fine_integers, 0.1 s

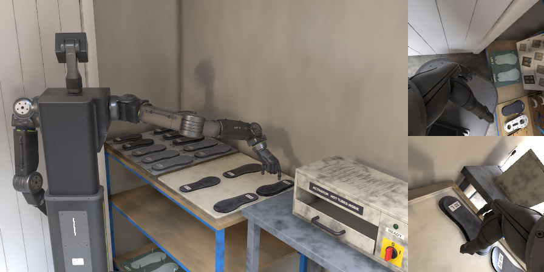R -19 -814 897, -2 -2 -100, -70 -71 3, 49, tips 13 -3 104, 13 82 105, 5 37 62, -8 34 56, -18 33 50. L 154 10 471, -3 -88 -48, -53 -39 75, 81, tips 13 10 103, 18 -89 104, 3 -90 105, -10 -90 102, -24 -88 86. Base. Camera -1909 -474 1804, 93 -3 -36, -3 -100 0
-1861,-81403,89691,28804,-11815,-196,4930,1254,-278,10429,1251,8151,10501,530,3671,6241,-792,3384,5587,-1807,3270,4971,15416,1038,47074,20019,-5955,3128,8060,1272,1036,10330,1772,-8905,10425,338,-8954,10525,-1049,-9012,10210,-2361,-8790,8572,0,0,0

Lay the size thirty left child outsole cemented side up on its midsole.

-4444,-83259,89770,27837,-14065,-106,4871,1225,-253,10468,1227,8193,10529,531,3672,6250,-793,3386,5599,-1795,3270,4975,15415,1045,47069,20027,-5946,3115,8060,1260,1035,10330,1775,-8904,10425,338,-8954,10525,-1056,-9011,10210,-2368,-8788,8574,-1,3,3
